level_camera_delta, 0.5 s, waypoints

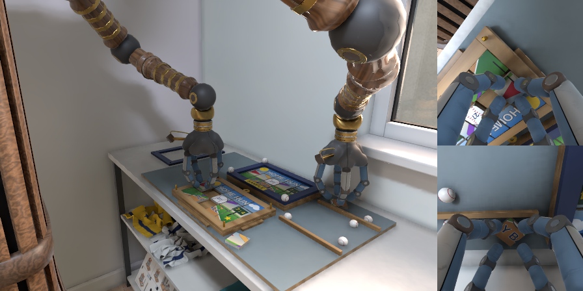R 373 438 871, 3 100 2, 20 -2 98, 42, tips 0 -31 179, 31 0 178, 0 31 179, -31 0 179. L -49 433 956, 0 100 0, -57 0 82, 27, tips 0 23 178, 25 1 179, 0 -24 178, -25 0 179. Base. Camera 488, 0 31 95, 100 0 0

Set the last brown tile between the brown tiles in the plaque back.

R502514502500499501489t500504500i497500500m500498500r503500500 L500504500500501500485t500497498i492499495m500508495r509500495 B500500500
